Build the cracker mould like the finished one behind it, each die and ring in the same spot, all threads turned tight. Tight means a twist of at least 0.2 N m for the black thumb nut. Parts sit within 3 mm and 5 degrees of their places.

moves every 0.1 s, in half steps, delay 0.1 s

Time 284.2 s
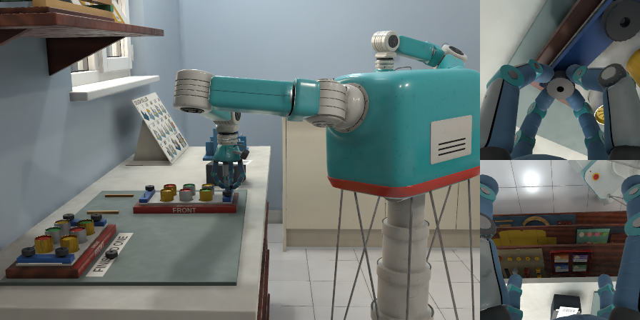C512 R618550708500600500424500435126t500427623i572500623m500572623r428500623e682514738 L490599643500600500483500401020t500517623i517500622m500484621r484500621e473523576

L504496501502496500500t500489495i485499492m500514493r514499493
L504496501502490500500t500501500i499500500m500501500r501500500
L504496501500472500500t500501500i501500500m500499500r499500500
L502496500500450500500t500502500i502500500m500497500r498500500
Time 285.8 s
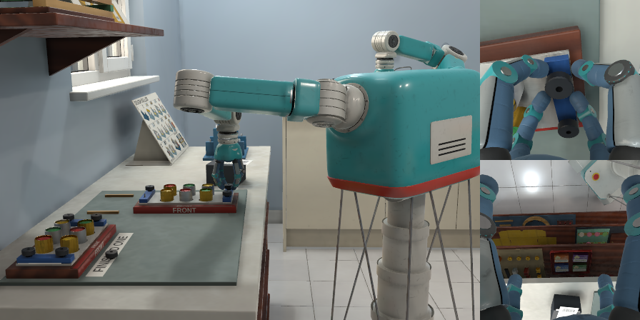C512 R618550708500600500424500435126t500427623i572500623m500572623r428500623e682514738 L490598643500600500569500572034t500524623i523500623m500477623r476500623e473523576

L500496500500382500500
L500500498500380500500m500499500
L500498498500382500500
L500496500500382500500e500494500
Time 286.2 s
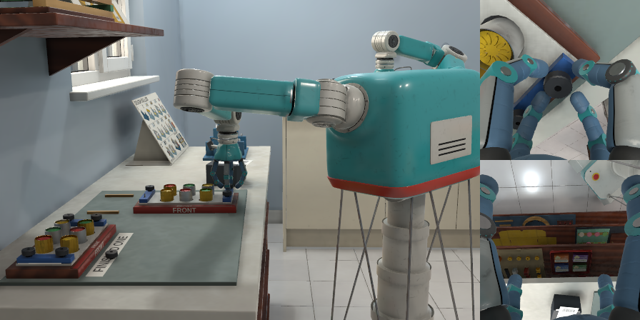C512 R618550708500600500424500435126t500427623i572500623m500572623r428500623e682514739 L490598643500600500478500598035t500524623i523500623m500476623r476500623e473523576

L500496500500382498500
L502498500500382498500
L502500498498380500500
L500498498498382500500e500498502
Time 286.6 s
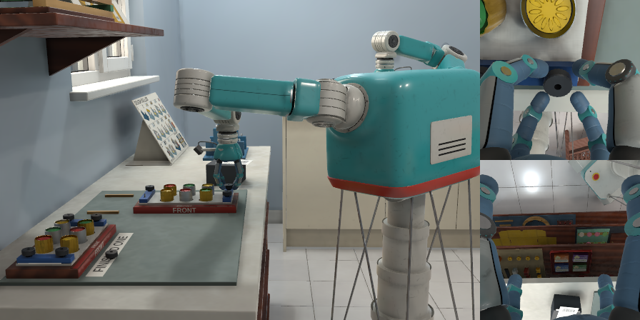C512 R618550708500600500424500435126t500427623i572500623m500572623r428500623e682514738 L490598643500600500416500555035t500524623i523500623m500476623r476500623e473523576

L500496500500382500500
L500496500500382500500
L502498498500382500500
L502498498500382500500e500494498
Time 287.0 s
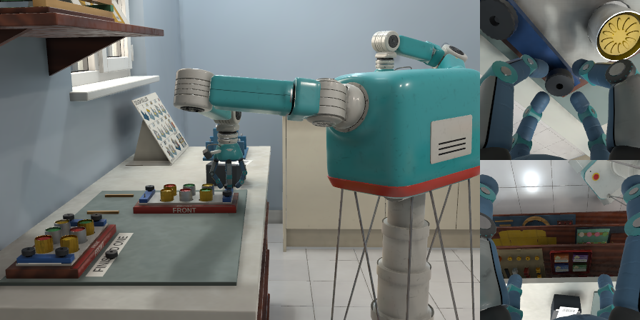C512 R618550708500600500424500435126t500427623i572500623m500572623r428500623e682514738 L490598643500600500404500471035t500524623i523500623m500476623r476500623e473523576

L500498498500382500500
L500496500500390498500
L500496500500430500500
L500498498500474500500
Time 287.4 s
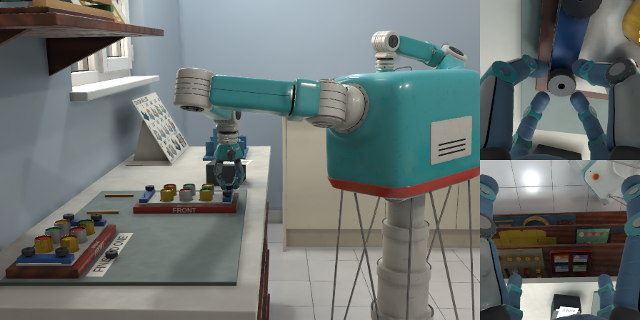C512 R618550708500600500424500435126t500427623i572500623m500572623r428500623e682514739 L490598643500600500448500414035t500524623i523500623m500476623r476500623e474523576

L502498498500496500500
hold
hold
L500498500500504500500t500496500i497500500m500505500r504500500
L500498500500508500500t500495500i496500500
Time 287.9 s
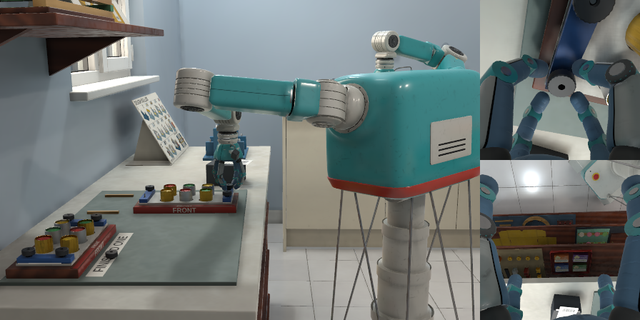C512 R618550708500600500424500435126t500427623i572500623m500572623r428500623e682514739 L490598643500600500450500414035t500524623i523500623m500476623r476500623e474523576

L502498498500516500500m500505500r504500500
L502496498500530500500t500495500i496500500m500505500r505500500
L500496498502564500500t500501500i496500500m500504500r505500500
L500498500502600500500t500496498i496500498m500505497r505500498e500494498
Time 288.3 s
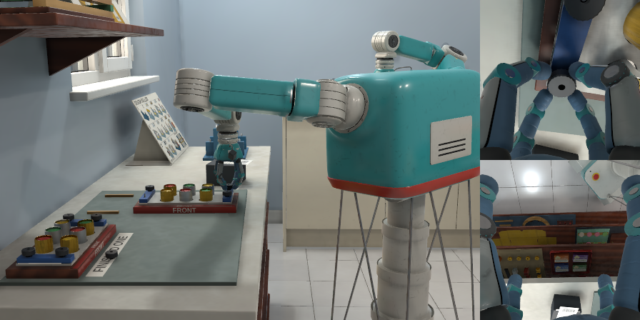C512 R618550708500600500424500435126t500427623i572500623m500572623r428500623e682514738 L490598643500600500428500431025t500520624i519500623m500482624r481500623e473523576

L502498500500616502500t500487494i484500492m500517491r517500491
L502498500500620502500t500479488i474500483m500526483r526500483
L500496500500620500500t500482491i477500487m500522487r522500487
L500496500500620500500i477500487
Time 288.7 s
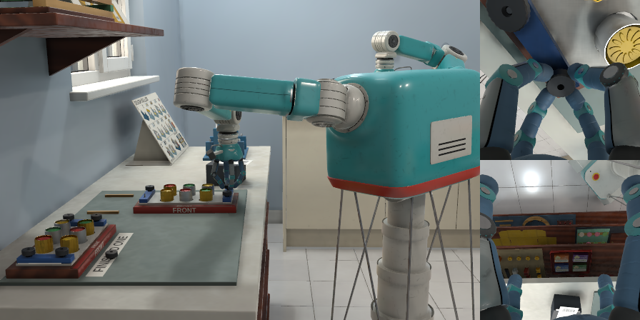C512 R618550708500600500424500435126t500427623i572500623m500572623r428500623e682514738 L490599643500600500400500500021t500519623i518500622m500485622r484500622e473523576

L500496500502620502500t500480489i474500484m500525484r524500485
L500496502502620500500t500478487i471500480m500528481r527500481e500496500
L500496502502620500500t500476485i468500477m500530478r530500478
L502496502502622500500t500477485i469500478
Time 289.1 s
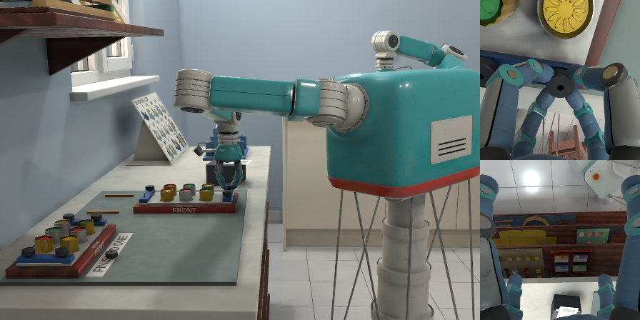C512 R618549708500600500424500435126t500427623i572500623m500572623r428500623e682514738 L490599642501600500436501577020t500518622i517500622m500484622r484500622e473523576

L502496502502622502500r529500479
L502496502500620502500e500498502
L502496502500620500500
L501496504500622500500i469500477m501531477r530500478
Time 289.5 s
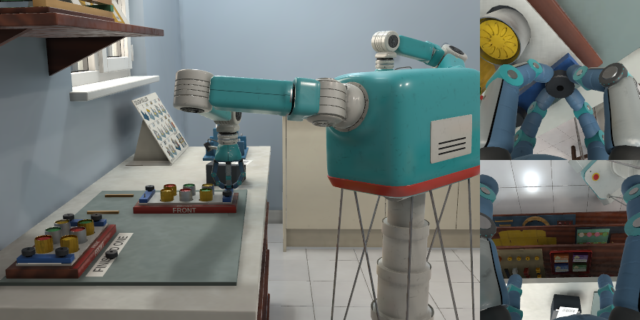C512 R618550708500600500424500435126t500427623i572500623m500572623r428500623e682514738 L490599642500600500520501598020t500517622i517500622m500484622r484500621e473523576

L502496502502622500500
L504496502502620500500e501496504
L504496502502620500500
L504494502500620500500
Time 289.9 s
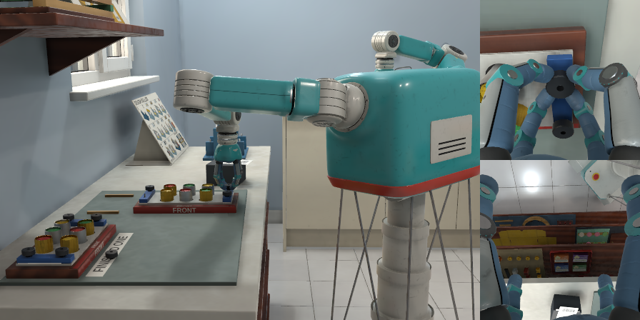C512 R618550708500600500424500435126t500427623i572500623m500572623r428500623e682514739 L490599642500600500589500546020t500517622i517500621m500484622r484500621e474523576

L504496502500622500500
L504496502500622500500
L504496502500622500500e500496502
L504496502500620500500
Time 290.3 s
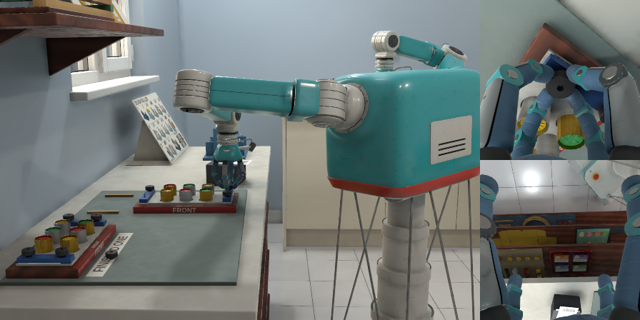C512 R618550708500600500424500435126t500427623i572500623m500572623r428500623e682514738 L489599643500600500592500460020t500517622i517500621m500484622r483500621e473523576

L504496501502620500500
L504496501502622500500
L504496501500622500500e500494500
L504496501500612500500
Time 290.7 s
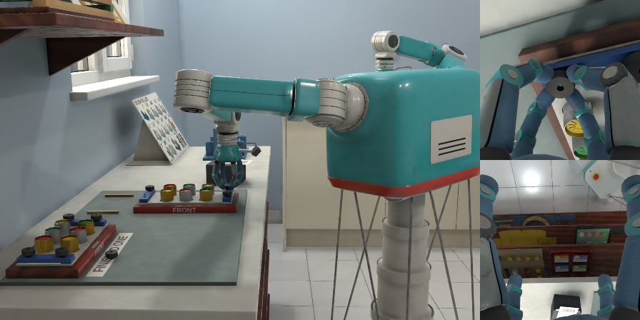C512 R618550708500600500424500435126t500427623i572500623m500572623r428500623e682514738 L490599643500600500516500401020t500517622i517500621m500484622r484500621e473523576

L504496501500572500500
hold
L504496501500504500500
hold
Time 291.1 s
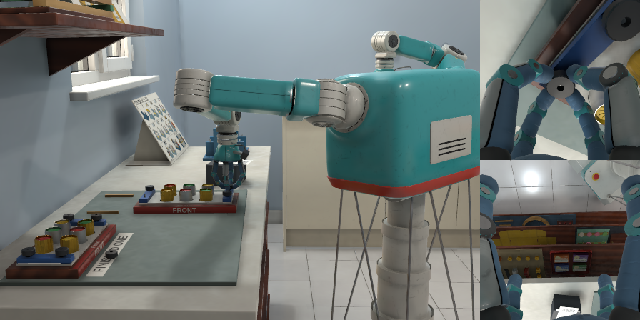C512 R618550708500600500424500435126t500427623i572500623m500572623r428500623e682514738 L490599643500600500484500401020t500518622i517500621m500484622r484500621e473523576

Lt500482490i475500485m501524485r524500485
L504496501500496500500t500494497i491500496m500509496r509500496
L504496501500490500500t500501500i501500500m500499500r499500500
L502496498500472500500t500502500i502500500m500498500r498500500
L502496498500450500500t500502500i503500500m500497500r498500500
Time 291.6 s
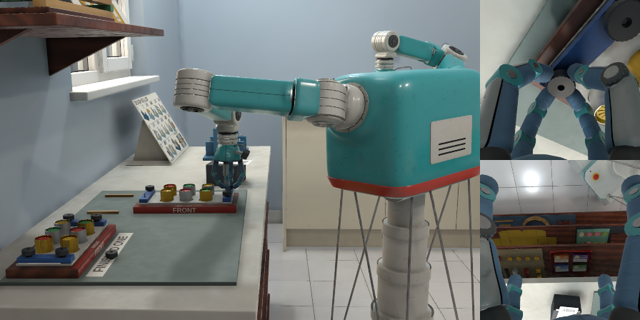C512 R618550708500600500424500435126t500427623i572500623m500572623r428500623e682514738 L490599643500600500489500401023t500520623i518500622m500483622r481500622e473523576

L502498498500420500500t500503500i503500500m500497500r498500500
L502498498500396498500
L502498498500384498500t500501500r498500500e500494498
L500496498500382500500r499500499
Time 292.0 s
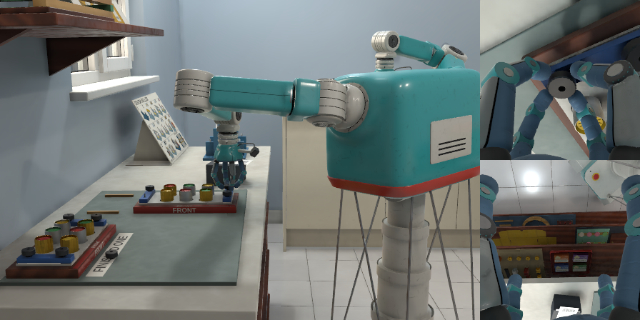C512 R618550708500600500424500435126t500427623i572500623m500572623r428500623e682514738 L490599643500600500550500413029t500523623i521500622m500480622r479500622e473523576

L500496500500382500500
L500496498500382498500
L500498498500380498500t500501500i501500500m500497500r499500501
L502498498500380500500i502500500m500496500r498500501
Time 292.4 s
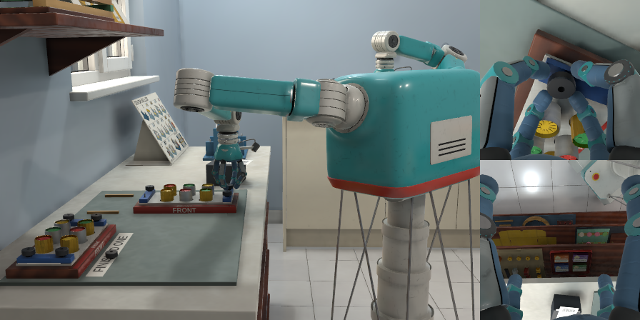C512 R618550708500600500424500435126t500427623i572500623m500572623r428500623e682514739 L490598643500600500598500483030t500523623i522500622m500480622r478500622e473523576

L502498500500382500500e500498502
L502496500500382500500t500501501i502500501m500497501r498500501
L500496500500382500500i502500501
L500498498500382498500e500500498
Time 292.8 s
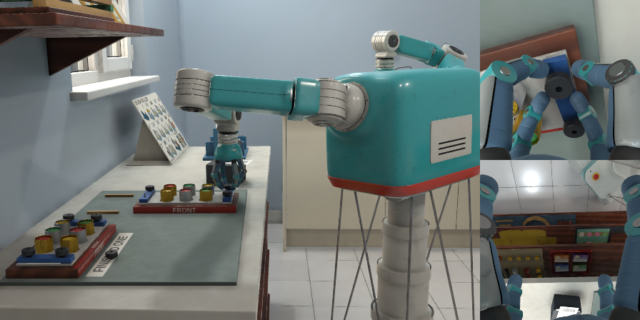C512 R618550708500600500424500435126t500427623i572500623m500572623r428500623e682514738 L490598643500600500576500565035t500524623i524500622m500476623r476500623e473523576

L500498498500382498500t500501500
L500498498500382500500
L502496498500382500500e501496504
L502496500500382500500
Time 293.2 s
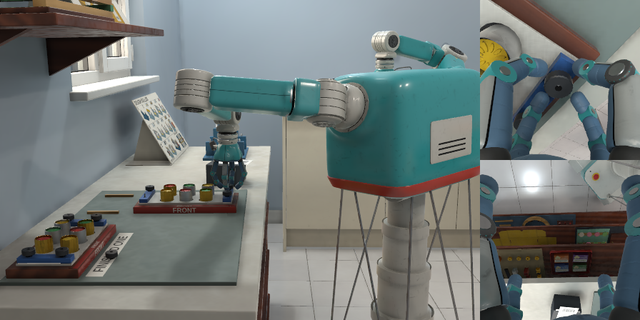C512 R618550708500600500424500435126t500427623i572500623m500572623r428500623e682514739 L490599643500600500489500599037t500525623i524500623m500475623r475500623e474523576

L500496500500382500500
L500498498500382498500
L500498498500382498500
L500498498500380500500e500494500
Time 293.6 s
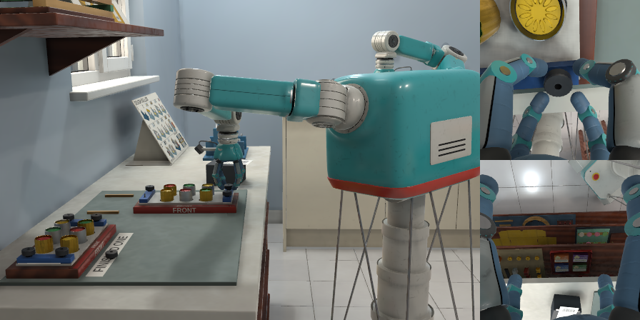C512 R618550708500600500424500435126t500427623i572500623m500572623r428500623e682514739 L490598643500600500423500564037t500525623i524500623m500475623r475500623e473523576

L502498500500382500500
L502498500500382498500
L500498498498382498500
L500498498498382500500
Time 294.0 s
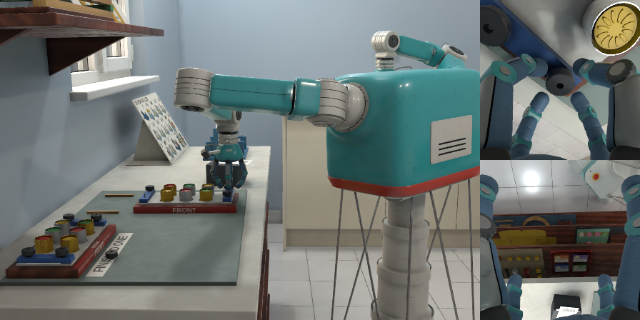C512 R618550708500600500424500435126t500427623i572500623m500572623r428500623e682514738 L490599643500600501402500482037t500525623i524500623m500475623r475500623e473523576

L502498500500382500500e500494500
L502496500500390500500
L500496498500430500500
L500498498500472500500
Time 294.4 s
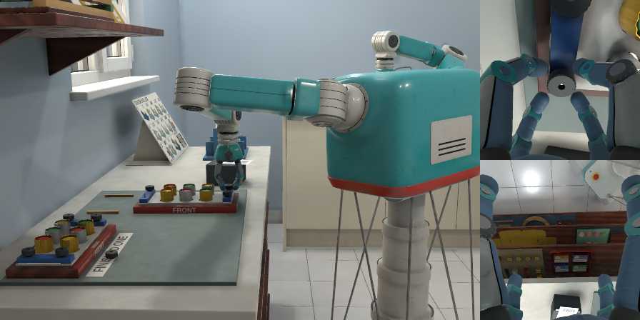C512 R618550708500600500424500435126t500427623i572500623m500572623r428500623e682514738 L490598643500600500445500416037t500525623i524500623m500475623r475500623e474522576

hold
hold
L502496500500504500500t500495500i496500500m500504500r504500500
L502496500500510500500m500505500r505500500
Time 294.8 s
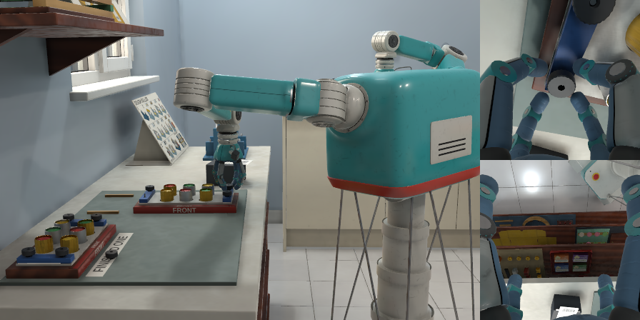C512 R618550708500600500424500435126t500427623i572500623m500572623r428500623e682514738 L490599643500600500450500414037t500525623i524500623m500475623r475500623e474523576

L500498500500518500500t500494500i496500500m500505500r505500500
L500498498500530500500t500494500i495500500m500505500r505500500
L500498498500564500500t500499500m500505500r505500500
L502498500502598500500t500495497i494500497m500507497r507500497
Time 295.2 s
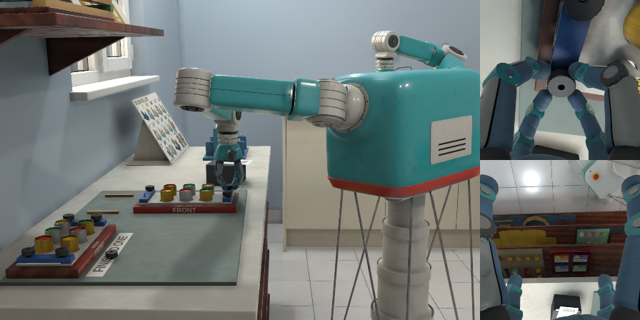C512 R618550708500600500424500435126t500427623i572500623m500572623r428500623e682514738 L490598643500600500434500425025t500519624i520500623m500481623r480500624e473523576

L502498500502616500500t500486492i483500490m500518490r520500489
L502498500500620500500t500478487i473500482m500526482r528500481e500498502
L502496500500622502500t500484492i482500490m500518490r519500489
L500494500502620502500t500483491i479500489m500519489r521500488
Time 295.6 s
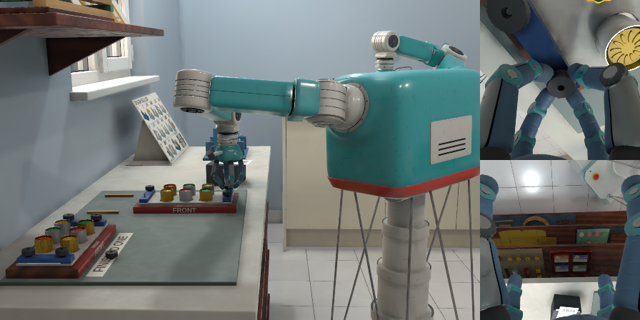C512 R618550708500600500424500435126t500427623i572500623m500572623r428500623e682514738 L490599643501600500400501499021t500518623i517500622m500484621r483500622e473523576

L500494500502620500500t500480490i476500486m500522487r524500486
L500496502500620500500t500481490i477500487m500521488r523500487e500494500
L502496502500622500500t500481489i475501485m500523486r524501485
L502494502502622502500t500480488i473501483m500526483r527501482
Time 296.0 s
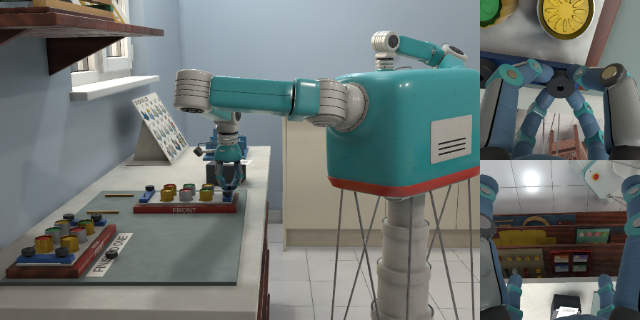C512 R618550708500600500424500435126t500427623i572500623m500572623r428500623e682514739 L490599642500600500437501577020t500517623i518500622m500483622r483500622e473523576

L502496502502620500500t500478487i471501481m500528481r528501481
L502496502502620500500t500478486i471501480m500529480r529501479
L504494502500622500500i472501481r529501480e500498502
L504494502500620500500t500479487m501528481
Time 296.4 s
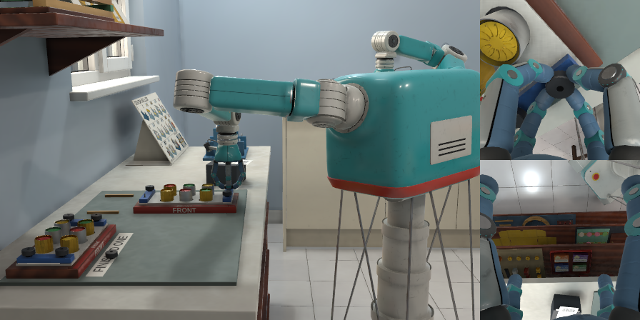C512 R618550708500600500424500435126t500427623i572500623m500572623r428500623e682514738 L490599642500600500520500598020t500517622i517500622m500484622r483500622e473523576

L504496502502620500500
L504496502502622500500e500496500
L504494501502622500500
L504494502500620500500
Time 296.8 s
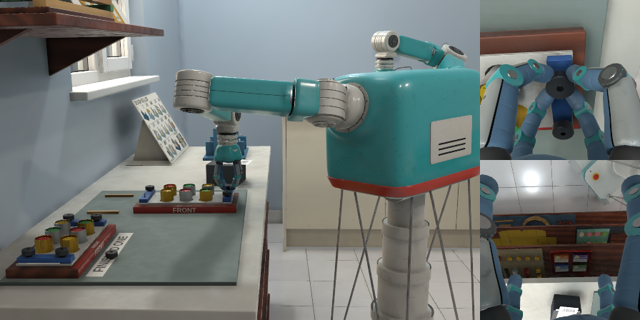C512 R618550708500600500424500435126t500427623i572500623m500572623r428500623e682514738 L490599642500600500589500545020t500517622i517500621m500484622r483500622e473523576

L504496501500620500500
L504496501502620500500e501496504
L504496501502620500500
L504494501500622500500
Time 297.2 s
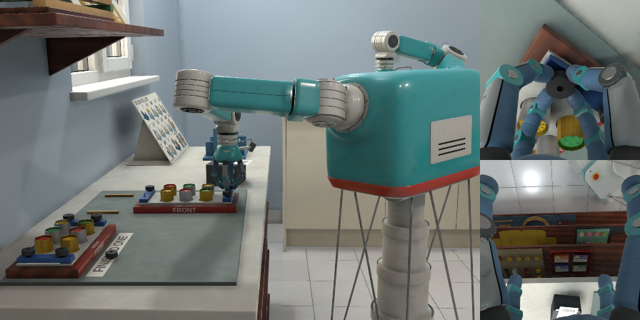C512 R618550708500600499424500435126t500427623i572500623m500572623r428500623e682514739 L490599643500600500587500450020t500517622i517500621m500484622r483500622e474523576

L504496501500622500500
L504496501500622500500
L504496501502622500500e500498500
L504496501502612500500
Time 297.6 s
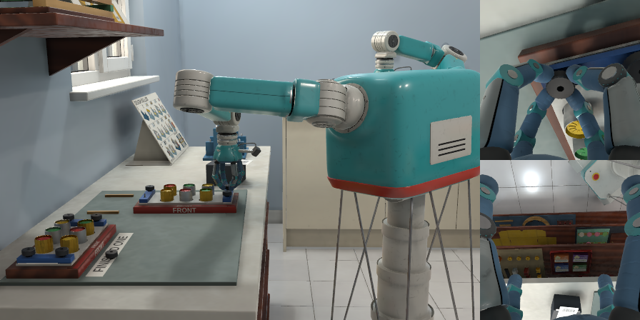C512 R618550708500600500424500435126t500427623i572500623m500572623r428500623e682514738 L490599643500600500525500403020t500517622i517500621m500484622r483500622e473523576

L504494501500570502500
L504496501500526502500
L504496501500506500500
hold
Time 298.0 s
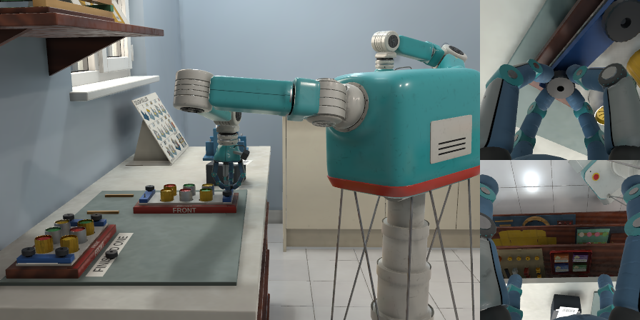C512 R618550708500600500424500435126t500427623i572500623m500572623r428500623e682514738 L490599643500600500483500401020t500517622i517500621m500484622r483500622e473523576

hold
L504494501500496500500t500483491i478501487m501522487r523501486
L502494500500488500500t500494497i492500496m500508496r509500496
L502496500500472500500t500501500i501500500m500499500r499500500
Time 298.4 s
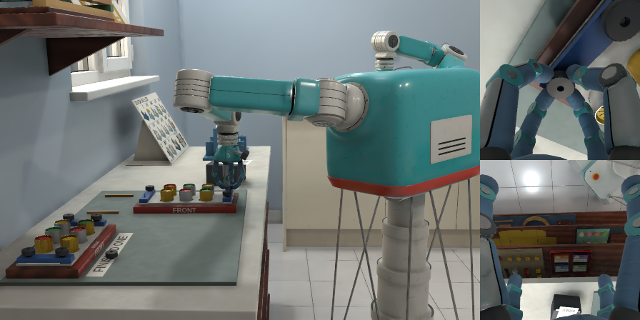C512 R618550708500600500424500435126t500427623i572500623m500572623r428500623e682514738 L490599643500600500486500401021t500518623i517500622m500484622r483500622e473523576

L502496498500450500500t500502500i502500500m500498500r498500500
L502496498500420498500t500502500i503500500m500497500r497500500
L502496498500396498500t500502500i503500500m500497500e500496498
L502498498500384500500t500502499i502500500r499500499
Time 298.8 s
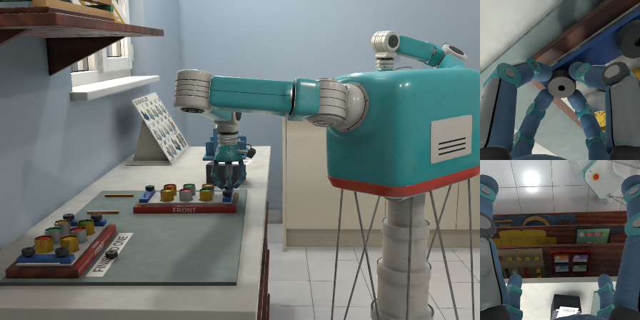C512 R618550708500600500424500435126t500427623i572500623m500572623r428500623e682514738 L490599643501600500530500405026t500521623i520500622m500481622r479500623e473523576

L502496498500382500500
L500496498500382500500
L500496498500382500500e500494498
L500498498500380500500
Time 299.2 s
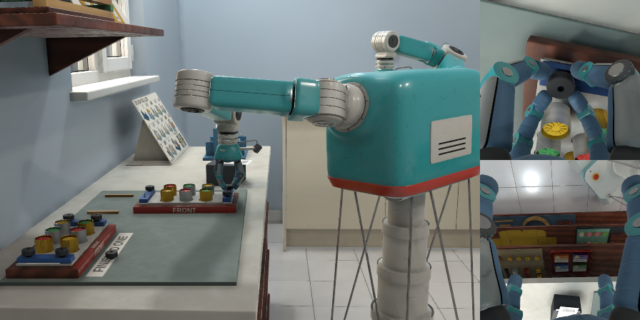C512 R618550708500600500424500435126t500427623i572500623m500572623r428500623e682514738 L490599643500600500592500461030t500523622i521500622m500479622r479500622e473523576

L500498498500382498500t500501501i502500501m500498501r498500501
L500498498500382498500m500497501r497500501
L500498498500382500500t500501501i502500501
L502496500500382500500i502500500e500496500
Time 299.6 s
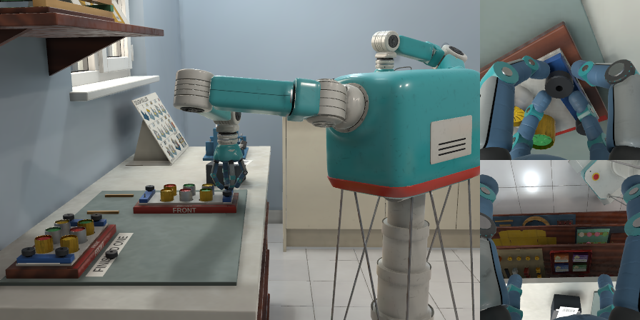C512 R618550708500600500424500435126t500427623i572500623m500572623r428500623e682514738 L490599643500600500583500556033t500524623i523500623m500477623r477500623e473524576

L502496500500382500500t500501500i502500500
L500496500500382500500m500499500
L500498498500382498500
L502498498500382498500e501496504
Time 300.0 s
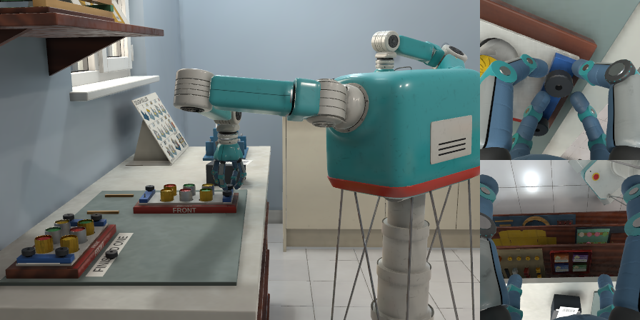C512 R618550708500600500424500435126t500427623i572500623m500572623r428500623e682514738 L490599643500600500522500598035t500524623i524500623m500476623r476500623e473523576

L502498498500380500500
L502496500500382500500
L500498498500382500500
L500498498498382500500
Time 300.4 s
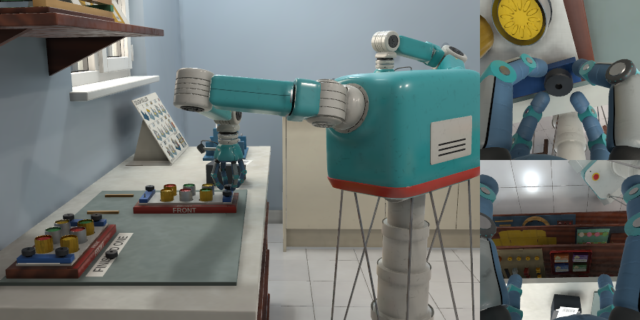C512 R618550708500600499424500435126t500427623i572500623m500572623r428500623e682514738 L490598643500600501439500579035t500525623i525500623m500476623r476500623e473523576

L500498498500382498500e501496504
L500498500500382498500
L500496498500380500500
L502496500500382500500
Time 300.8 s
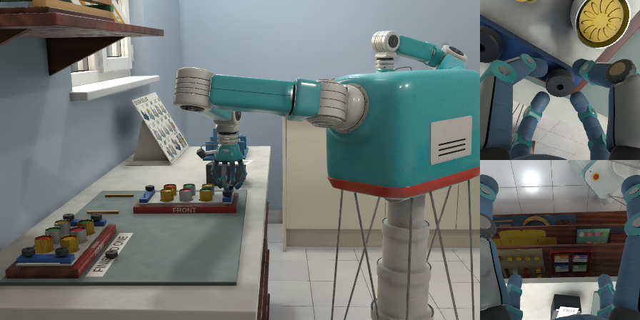C512 R618550708500600500424500435126t500427623i572500623m500572623r428500623e682514739 L490599643501600500400501503035t500525623i525500623m500476623r476500623e474523576

L502498500500382500500
L500498498500382498500
L500498498500390498500e501496504
L500498500500430500500
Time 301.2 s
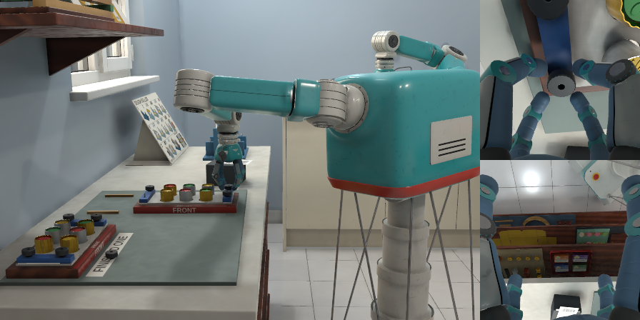C512 R618550708500600500424500435126t500427623i572500623m500572623r428500623e682514739 L490599643500600500440501420035t500525623i525500623m500476623r476500623e474523576

L502496500
L502496498500496500500
hold
Lt500496500i497500500m500504500r503500500
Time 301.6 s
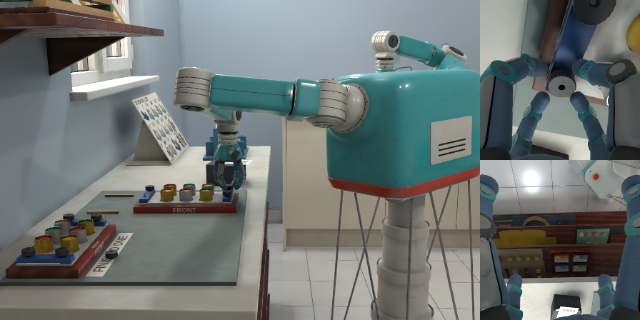C512 R618550708500600500424500435126t500427623i572500623m500572623r428500623e682514739 L490599643500600500450500413035t500525623i525500623m500476623r476500623e474522576

L500498500500504500500t500489500i489500500m500511500r510500500
L500498500500508500500t500493498i490500497m500511496r510500497
L500498498500516500500t500499500i498500500m500503500r502500500
L502498500500530500500t500495498i496500498m500505498r505500498
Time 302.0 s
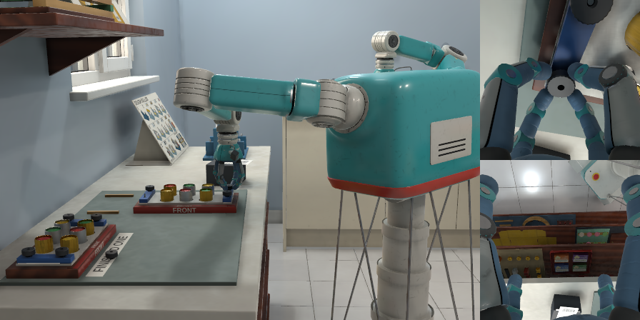C512 R618550708500600500424500435126t500427623i572500623m500572623r428500623e682514739 L490599643500600500446500416023t500519623i518500622m500482623r481500623e474523576

L502496500500564500500t500484492i481500490m500521489r521500489
L502496498500600500500t500474485i467500478m500533477r533500477
L502496498500616500500t500474484i468500477m500533476r533500476
L502496500502620502500r533500476e500496500
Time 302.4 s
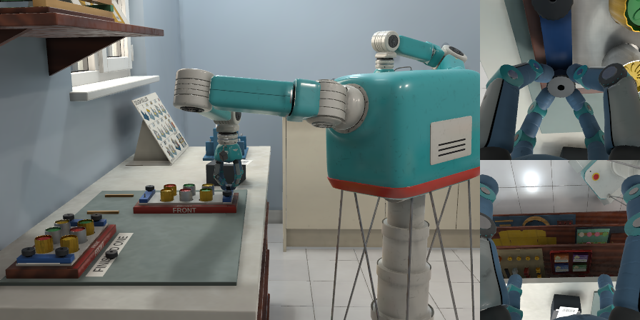C512 R618550708500600500424500435126t500427623i572500623m500572623r428500623e682514739 L490599643501600500410500457020t500517623i516500622m500484622r483500622e473523576

L502496500502620502500t500475483i468500477m500533475
L502496500502622500500t500474483i468500476m500533474r533500475
L502496500500622500500t500472481i465500473m500536471r536500472
L502496500500620500500e500496500
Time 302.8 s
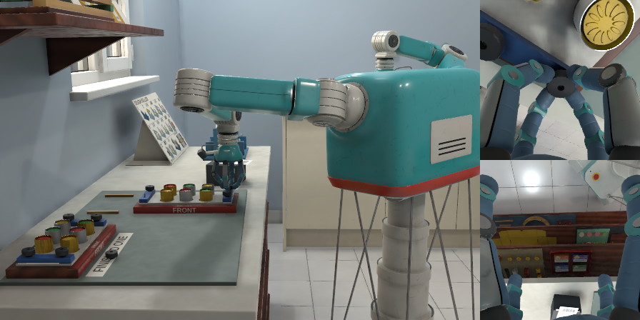C512 R618550708500600500424500435126t500427623i572500623m500572623r428500623e682514738 L490599642500600500409500543019t500517622i516500622m500484622r483500622e473523576

L502496500500620502500
L502496500502620502500
L502496500502620500500
L502496500500622500500
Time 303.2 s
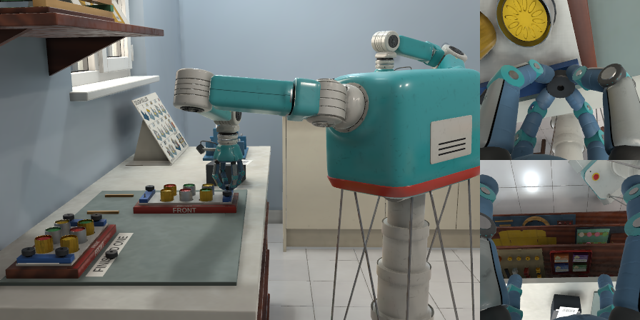C512 R618550708500600500424500435126t500427623i572500623m500572623r428500623e682514738 L490599642500600500476500597019t500517622i516500622m500484622r484500622e473523575

L504496501500622500500e501496506
L504496501500622500500
L504496501502620500500
L504496501502622500500
